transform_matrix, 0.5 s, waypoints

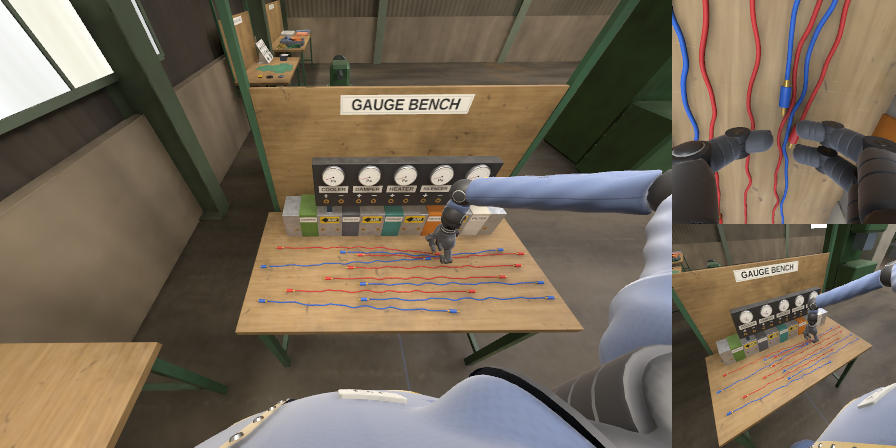R 658 -561 38, 1 -13 -99, 100 -4 2, 22, tips 0 -23 158, 15 22 160, -15 21 160. Base. Camera 136 -21 882, 67 -9 -74, -14 -99 -1
matrix: 0.040 0.999 0.014 0.658 0.991 -0.038 -0.129 -0.561 -0.128 0.019 -0.992 0.038; gripper: 0.022; thumb: 0.000 -0.023 0.158; index: 0.015 0.022 0.160; middle: -0.015 0.021 0.160
base: 0.000 0.000 0.000

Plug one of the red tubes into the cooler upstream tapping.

matrix: 0.268 0.963 -0.027 0.666 0.956 -0.269 -0.118 -0.562 -0.121 0.005 -0.993 0.033; thumb: 0.000 -0.023 0.159; index: 0.015 0.021 0.160
